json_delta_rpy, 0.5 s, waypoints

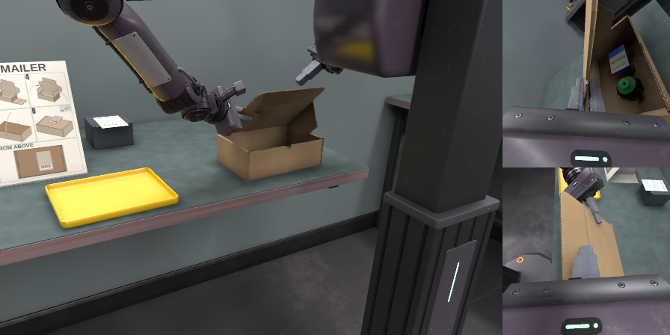R 389 -60 246, 12 76 -63, 98 -1 17, 0. L 434 77 149, 38 -86 -33, -65 0 -76, 7. Base. Camera -514 631 447, 79 -48 -37, -50 -86 4

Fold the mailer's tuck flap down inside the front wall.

{"right": {"position": {"x": -6.0, "y": 66.2, "z": -0.1}}, "left": {"position": {"x": -0.1, "y": 1.4, "z": -0.4}, "rotation": {"roll": -0.3, "pitch": 0.1, "yaw": -0.1}, "grip": 0.00}, "base": {"forward": 0.1, "left": 0.0, "turn_left": 0.0}}
